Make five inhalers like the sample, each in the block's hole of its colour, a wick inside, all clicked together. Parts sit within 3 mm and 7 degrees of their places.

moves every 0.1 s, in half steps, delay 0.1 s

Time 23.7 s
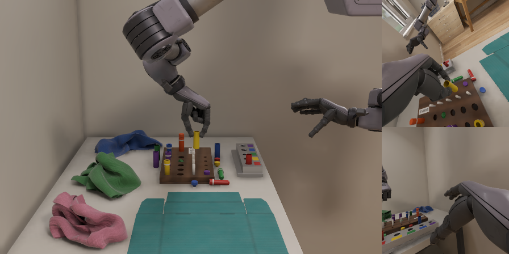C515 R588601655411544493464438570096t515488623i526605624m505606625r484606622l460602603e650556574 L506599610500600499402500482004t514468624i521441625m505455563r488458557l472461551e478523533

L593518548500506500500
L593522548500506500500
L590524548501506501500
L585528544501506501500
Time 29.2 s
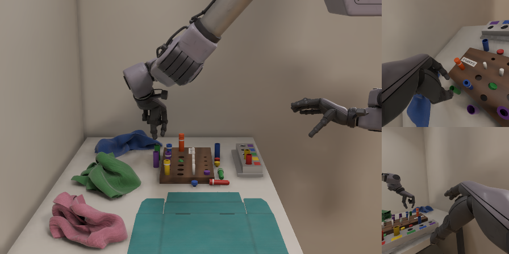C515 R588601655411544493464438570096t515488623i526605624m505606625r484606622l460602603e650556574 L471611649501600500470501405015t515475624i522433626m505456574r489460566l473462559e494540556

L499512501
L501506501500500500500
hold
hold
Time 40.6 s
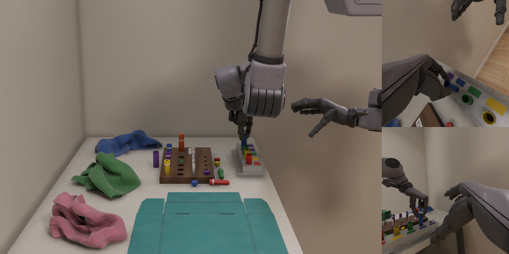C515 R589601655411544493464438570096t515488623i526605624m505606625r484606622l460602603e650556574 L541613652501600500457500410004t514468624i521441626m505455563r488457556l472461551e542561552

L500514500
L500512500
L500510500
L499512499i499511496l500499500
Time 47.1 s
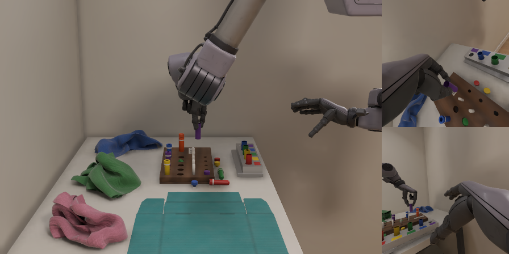C515 R588601655411544493464438570096t515488623i526605624m505606625r484606622l460602603e650556574 L507603649500600500465500406005t515468625i521441626m505456567r488458559l472461554e506550546

L592514540500506500500
L591516538500506500500
L591518538500506500500
L584518537500506500500
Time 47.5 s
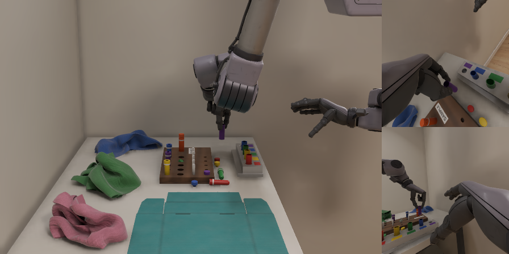C515 R589601655411544493464438570096t515488623i526605624m505606625r484606622l460602603e650556574 L526606657500600500461500408004t515468624i521441626m505456567r488458559l472461554e526558555

L573518532500506500500
L558516526
L536516515500502500500
L516516507
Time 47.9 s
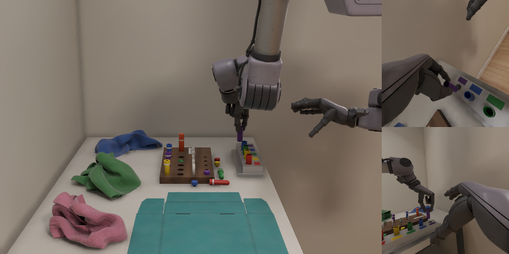C515 R589601655411544493464438570096t515488623i526605624m505606625r484606622l460602603e650556574 L540609663500600500458500409004t515468624i521441626m505456567r488458559l472461554e541559563

L501514501
hold
hold
hold
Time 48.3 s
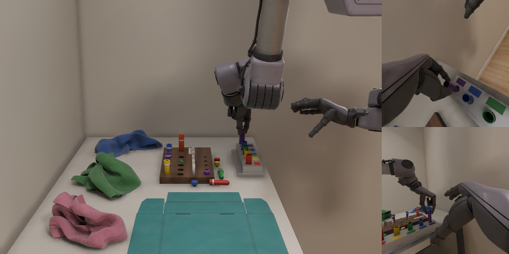C515 R589601655411544493464438570096t515488623i526605624m505606625r484606622l460602603e650556574 L541611663500600500457500410004t515468624i521441626m505456567r488458559l472461554e543559564

L501500499
L503502500
L506504500
L504508501
L500510500
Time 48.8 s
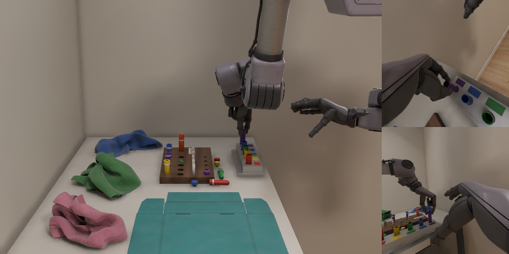C515 R589601655411544493464438570096t515488623i526605624m505606625r484606622l460602603e650556574 L541612663500600500457500410004t515468624i521441626m505456567r488458559l472461554e543559564

L500512500
L499512499
L499512499501500499500
L499512499504500499500
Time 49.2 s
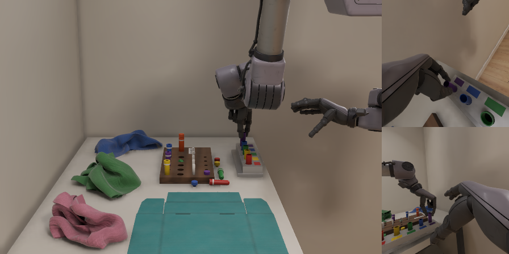C515 R589601655411544493464438570096t515488623i526605624m505606625r484606622l460602603e650556574 L541614663500600500457500410004t515468624i521441626m505456567r488458559l472461554e544559564

L499512499504500499500
L500512497503500497500t501496499i500505498
L499510499t500499500i500501500
L499508499t500501500i500499500
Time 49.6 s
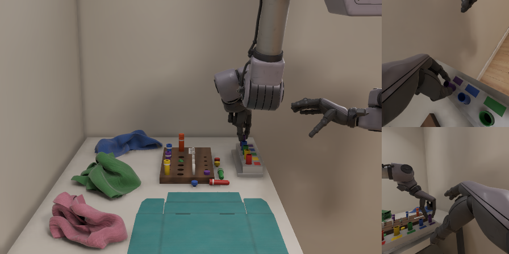C515 R589601655411544493464438570096t515488623i526605624m505606625r484606622l460602603e650556574 L541616663501600502457502410005t515468624i521441626m505456567r488458559l472461554e543559563

L500508500
Lt500501500i500499500
L500504503t500501500i500499500
Lt500504500i500496500
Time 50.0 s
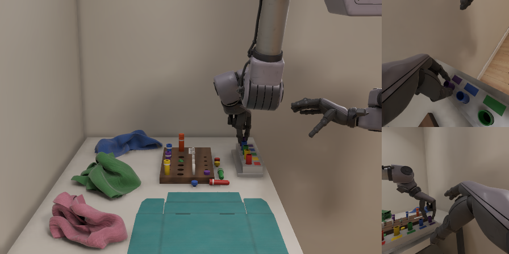C515 R589601655411544493464438570096t515488623i526605624m505606625r484606622l460602603e650556574 L541618663502600502458503410007t515470625i522439626m505456567r488458559l472461554e543559563

L500500500t500507500i501492500m500500503r500501503l500501502
Lt500505500i500494500m500500505r500501504l500501504
Lt500501500m500500505r500501505l500501504
Li500500499m500500504l500501503
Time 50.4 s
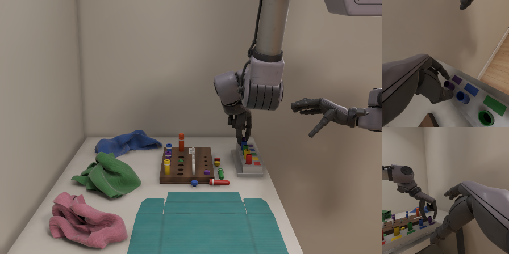C515 R589601655411544493464438570096t515488623i526605624m505606625r484606622l460602603e650556574 L541618663502600502457503410016t515476625i522432626m505457571r489459563l473462557e543559563

Lr500501502
L500486500l500500501
L500466500m500500501r500500501
L493462476500494497500
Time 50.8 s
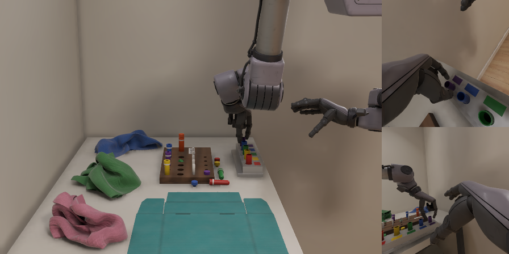C515 R589601655411544493464438570096t515488623i526605624m505606625r484606622l460602603e650556574 L541616663502600502457503410015t515475625i522432625m505457574r489460565l473462559e543559563

L479476444500484494500t500498500
L468492407498476490500t500496500i500503500
L463502394500472489500t500496499
L460506389500468489500t500499500i500499500
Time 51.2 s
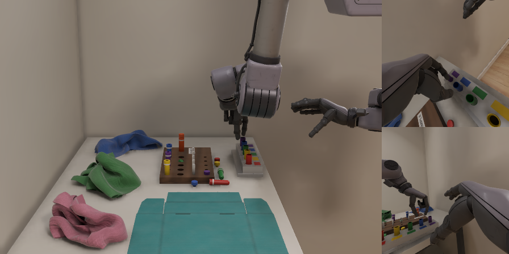C515 R589601655411544493464438570096t515488623i526605624m505606625r484606622l460602603e650556574 L537612650506600503469504405012t515472625i522434625m505457574r489460566l473462559e539561551

L460510389500468489500t500499500i500501500
L462512390498468487500t500498500i500503500
L462514390498470487500t500501500i500499500
L462514390500470489500t500501500i500501500
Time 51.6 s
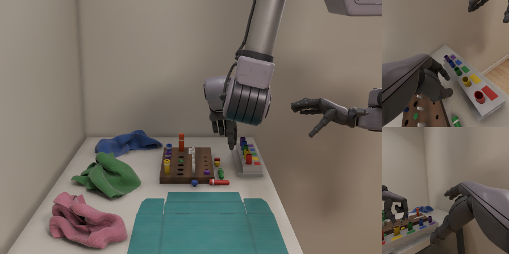C515 R589601655411544493464438570096t515488623i526605624m505606625r484606622l460602603e651556574 L529613628513599505492506401009t515470624i522436625m505457574r489460566l473462559e529558525

L462514387500468489500t500501500
L463516394500470489500
L465516399500472489500
L469516414500476492500
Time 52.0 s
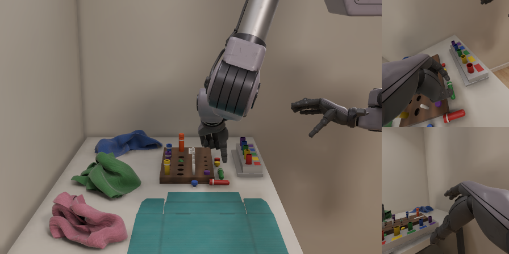C515 R589601655411544493464438570096t515488623i526605624m505606625r484606622l460602603e650556574 L522616606520598508514506401010t515471624i522436625m505457574r489460566l473462559e521547503

L476514432500480494500
L488514461499488496500
L496514485
L500510500
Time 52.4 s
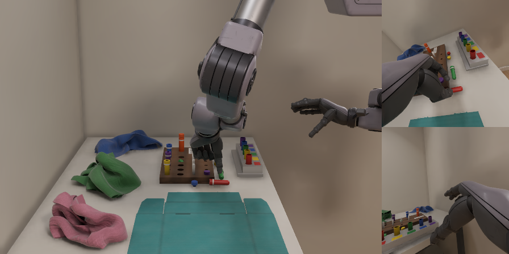C515 R589601654411544493464438570096t515488623i526605624m505606625r484606622l460602603e650556574 L518619593523597510525504403010t515471624i522436625m505457574r489460566l473462559e517538492

hold
L500502500
hold
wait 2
L506518503500498500500
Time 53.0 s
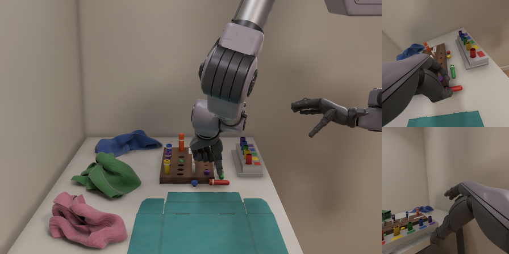C515 R589601655411544493464438570096t515488623i526605624m505606625r484606622l460602603e650556574 L518620594523597510525504403010t515471624i522436625m505457574r489460566l473462559e518539492

L513534507
L514538505
L504530501
L499522499
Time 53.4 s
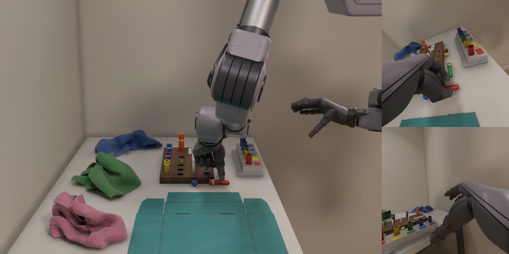C515 R589601655411544493464438570096t515488623i526605624m505606625r484606622l460602603e650556574 L520625595523597511526504404010t515471624i522436625m505457574r489460566l473462559e523543494

L499514499
L500508500
hold
hold
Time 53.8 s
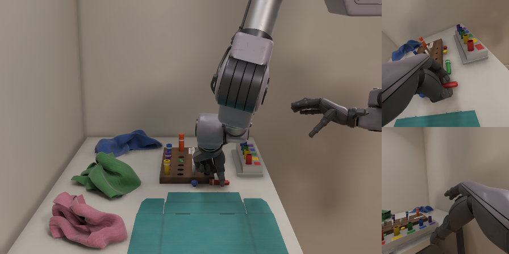C515 R589601655411544493464438570096t515488623i526605624m505606625r484606622l460602603e650556574 L519629594523597511526504404010t515471624i522436625m505457574r489460566l473462559e524544496

Lt500499500i500501500
Lt500495500i499504500
hold
Lt500496500i499505500
Lt500496500i499505500
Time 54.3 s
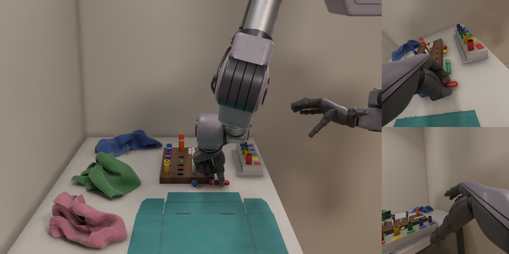C515 R589601655411544493464438570096t515488623i526605624m505606625r484606622l460602603e650556574 L519629594523597511526504404004t515467624i522439626m505457574r489460566l473462559e524544496

Lt500496500i499505500
Lt501498499i500503499
Lt501495498i500506497m500500497r500500498l500500498
Lr500500497
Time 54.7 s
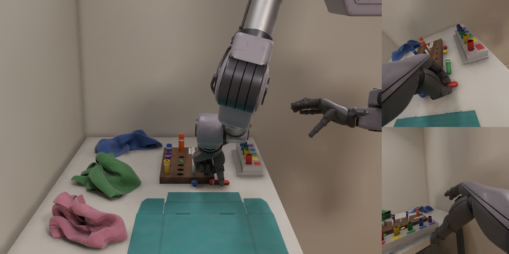C515 R589601655411544493464438570096t515488623i526605624m505606625r484606622l460602603e650556574 L519629594523597511526504404001t515466624i521442626m505457574r489460566l473462559e524544496

L510502498494500500500t500493498i499506498m500500497r500500497l500500497
L518500496489500500500m500500497r500500497
L525500494484500499500t501494499m500500497r500500497l500500498
L524500493484500499500m500500497l500499498
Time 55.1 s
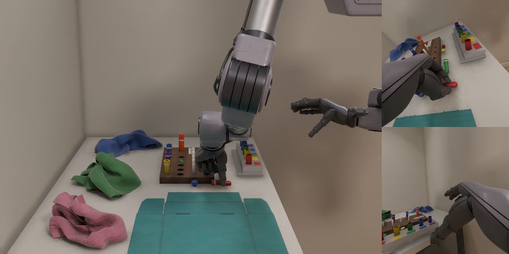C515 R588601655411544493464438570096t515488623i526605624m505606625r484606622l460602603e650556574 L521629594523597506526499403000t514465624i521443625m505457570r489460562l473462556e526545496

L524502493484498499500m500500497r500499498
L523502494484498499500
L515502496
Lt502495499i500504499l500500499
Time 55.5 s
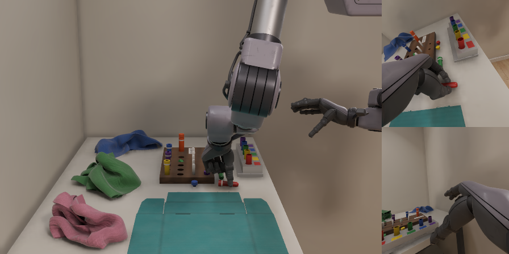C515 R589601655411544493464438570096t515488623i526605624m505606625r484606622l460602603e650556574 L526629592524597495527489404000t514465624i521443625m505457566r488459559l473461554e530547497

L503502497t501498500i500501500l500500499
L501502499t500501500i500499500l500500501
Ll500500501
Lt500501500i500499500
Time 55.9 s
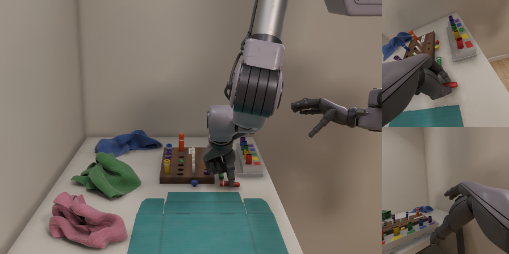C515 R588601655411544493464438570096t515488623i526605624m505606625r484606622l460602603e650556574 L527629592524597495527488404001t514466625i521442626m505457566r488459559l473461554e531547497

Lt500501500i500499500
L500500500t500503500i500497500
Lt501507500i501494500m500500503r500501502l500501501
L500500500499500501500t501505500m500500505r500501504l500501503
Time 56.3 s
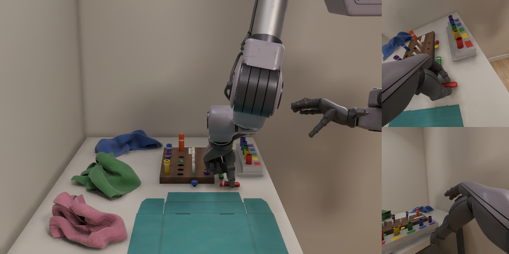C515 R589601655411544493464438570096t515488623i526605624m505606625r484606622l460602603e650556574 L527629592524597495527488404005t514468625i522439626m505457566r488459559l473461555e531547497

Lm500500506r500501505l500501504
Lr500500504
Lm500500503l500500502
hold
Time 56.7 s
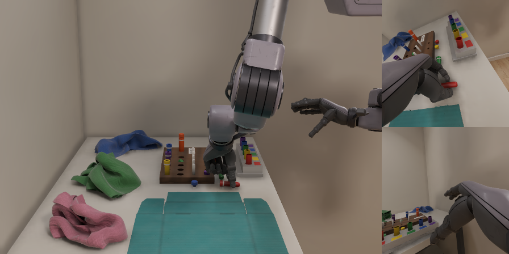C515 R589601655411544493464438570096t515488623i526605624m505606625r484606622l460602603e650556574 L527629592523597494527488404012t514472625i522435626m505457573r489460565l473462559e532547497

Lr500500501
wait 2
L492498500503504497500t500502500i500498500
L482498502506508497500
L476498502507510498500
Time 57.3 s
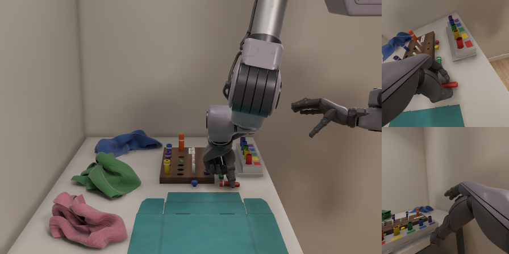C515 R589601655411544493464438570096t515488623i526605624m505606625r484606622l460602603e650556574 L526629592524597495525489404013t514473625i522434626m505457574r489460566l473462559e530547497

L479498502507510498500
L480500503507510498500t501500500
L479500502506510497500
L487502502
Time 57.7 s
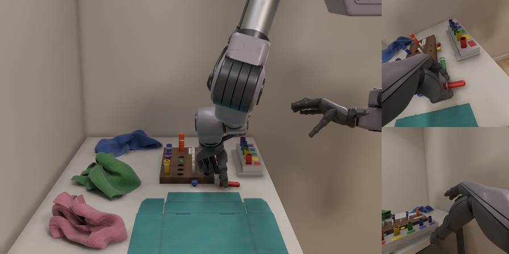C515 R589601655411544493464438570096t515488623i526605624m505606625r484606622l460602603e650556574 L522629592525597498519493402015t515474625i522433626m505457574r489460566l473462559e522544497

L494504500t500497500i500502500
L500506500t500494500i500506500
hold
Lt500495500i500506500
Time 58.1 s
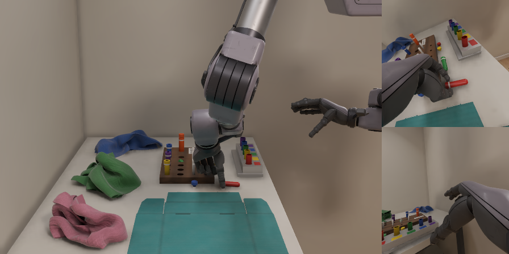C515 R589601655411544493464438570096t515488623i526605624m505606625r484606622l460602603e650556574 L520629592526597498516494402009t515470625i522437626m505457574r489460566l473462559e519543498

Lt500495500i500506500
Lt500499500i500502500
Lt501495498i500505498m500500499r500500499
Lt501492497i499508497m500500497r500500497l500500497
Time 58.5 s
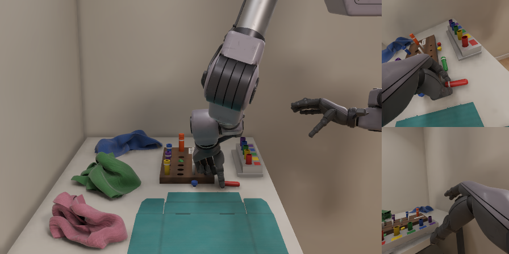C515 R588601655411544493464438570096t515488623i526605624m505606625r484606622l460602603e650556574 L520629592526597498516494402005t515469625i522440626m505457574r489460566l473462559e519544498

L500494500
L497482500500500503500t501491498i499508497m500500497r500500497
L484460502500500517500m500500497r500500497l500500498
L470444505499500533500t502492498m500500497l500500498
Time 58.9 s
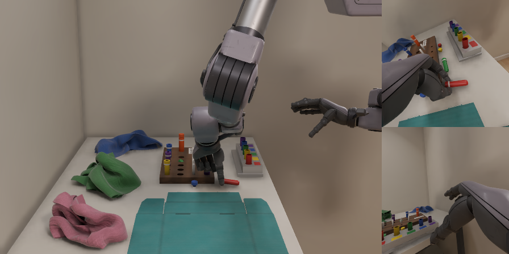C515 R589601655411544493464438570096t515488623i526605624m505606625r484606622l460602603e650556574 L519627592524597498517494402004t514468624i522441626m505457570r489460562l473462556e519543497

L459442510502500549500m500500497r500500497l500500498
L454450516505500564500
L466456520508502572500m500500497r500499498l500499498
L481456526509504573500
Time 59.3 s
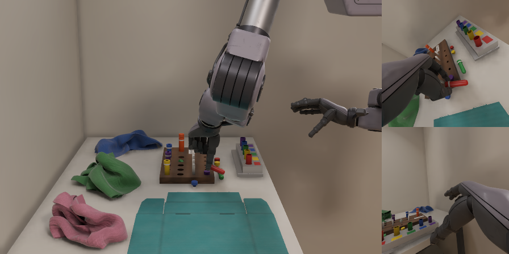C515 R588601655411544493464438570096t515488623i526605624m505606625r484606622l460602603e650556574 L509616595487599500517503401004t514468624i522441625m505457567r489460559l473462554e522542494

L503456531511508572500
L523454536514512572500m500499499r500499499l500499499
L551456542516518569500
L570462543516522563500
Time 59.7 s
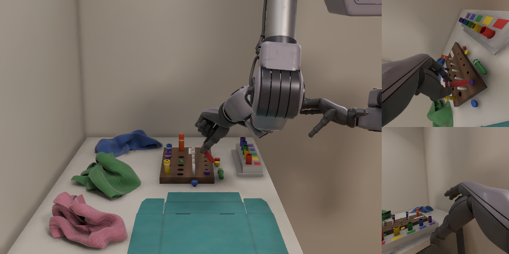C515 R589601655411544493464438570096t515488623i526605624m505606625r484606622l460602603e650556574 L509605602441580510506517402004t514468624i522441625m505456564r488458558l472461552e541548495

L587472543515526559500
L601480542515530554500
L605490538513532546500
L599500533510530538500
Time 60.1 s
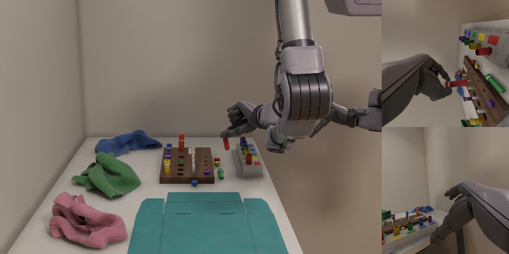C515 R589601655411544493464438570096t515488623i526605624m505606625r484606622l460602603e650556574 L527598611418548530479524405004t514468624i522441625m505456564r488458557l472461552e555550498

L584506523506526528500
L567510517506522520500
L535514509503514511500
L513516504
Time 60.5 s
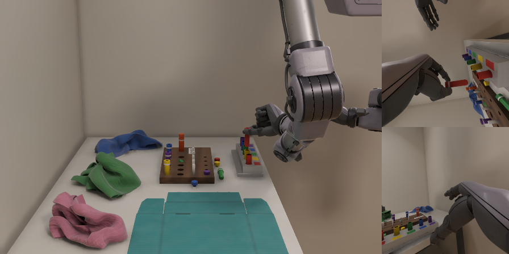C515 R589601655411544493464438570096t515488623i526605624m505606625r484606622l460602603e650556574 L541598616416531545461523411004t514468624i522441625m505456564r488458557l472461552e561551501

L501512501
hold
hold
hold
L500502500
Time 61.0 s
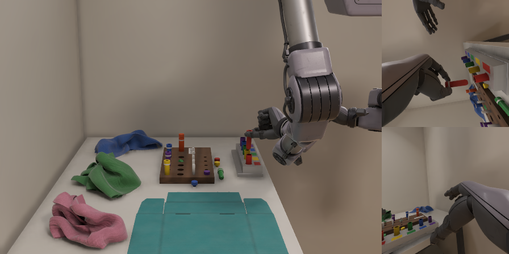C515 R589601655411544493464438570096t515488623i526605624m505606625r484606622l460602603e650556574 L543600616417529547458523412004t514468624i522441625m505456564r488458557l472461552e560551502

L501506501
L503510503
L503512503
L501512501t503492498
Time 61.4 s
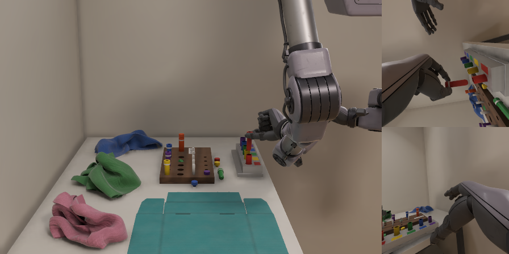C515 R589601655411544493464438570096t515488623i526605624m505606625r484606622l460602603e650556574 L543602617417529547458523412004t514468624i522441625m505456564r488458557l472461552e560552503

L501510501
L501508501
L500508500
L500510500
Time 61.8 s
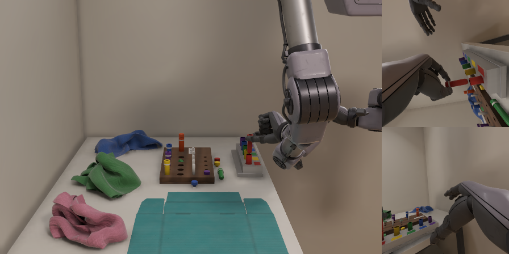C515 R589601655411544493464438570096t515488623i526605624m505606625r484606622l460602603e650556574 L544604617417529547458523412005t515468624i522441625m505456564r488458557l472461552e560552504

L500512500
L500512500
L500510500501500499500
L499510499
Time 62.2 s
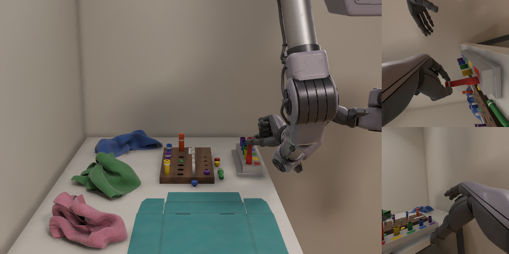C515 R589601655411544493464438570096t515488623i526605624m505606625r484606622l460602603e650556574 L544606617417530547458523412005t515468624i522441625m505456564r488458557l472461552e560553505

L499512499501500499500
L499512499503500497500
L499512499
L499512499501500499500
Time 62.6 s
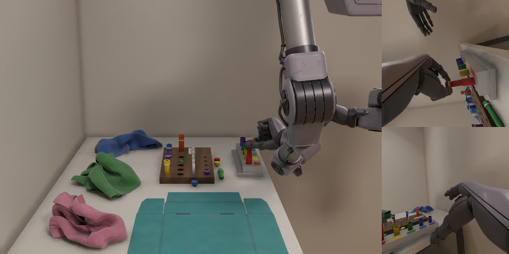C515 R589601655411544493464438570096t515488623i526605624m505606625r484606622l460602603e650556574 L543608617417530548459525412005t515468624i522441625m505456564r488458557l472461552e559554506

L499512499501500499500
L500512500503500497500
L500512500503500497500
L500510500t501495499i500504499
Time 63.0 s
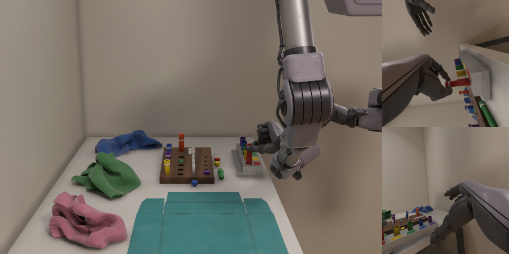C515 R589601655411544493464438570096t515488623i526605624m505606625r484606622l460602603e650556574 L543611616418530548459527413005t515468624i522441625m505456564r488458557l472461552e558554507

L499510499t500499500i500501500
L500508500t500501500i500499500
L500508500
L500506500t500501500i500499500
